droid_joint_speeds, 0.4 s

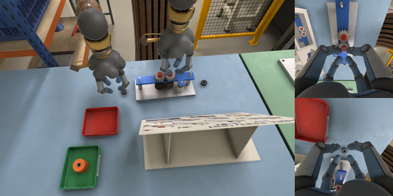R joints 83 23 -89 93 23 -93 -132, 558 -377 79, 0 0 -100, -76 65 0, 39, tips 0 -29 179, 30 0 179, 0 29 179, -29 0 178. L joints -12 25 -37 79 14 -99 85, 576 -128 137, 0 1 -100, -80 -60 -1, 27, tips 0 24 178, 22 0 177, 0 -23 177, -22 0 177. Torso joints 662. Base. Camera 991 -313 630, -52 9 -85, 22 97 -3

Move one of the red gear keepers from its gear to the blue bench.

[0.00, 0.00, 0.00, 0.00, 0.00, 0.00, 0.00, 0.80, 0.000, 0.000, 0.000, 0.000, 0.000, 0.000, 0.000, 0.000, 0.000, 0.000, 0.000, 0.000, -0.19, 0.17, -0.06, -0.23, 0.12, 0.08, 0.22, 0.84, 0.000, 0.000, 0.000, 0.000, 0.000, 0.000, 0.000, 0.000, 0.000, 0.000, 0.000, 0.000, 0.002, 0.000, 0.000, 0.000]
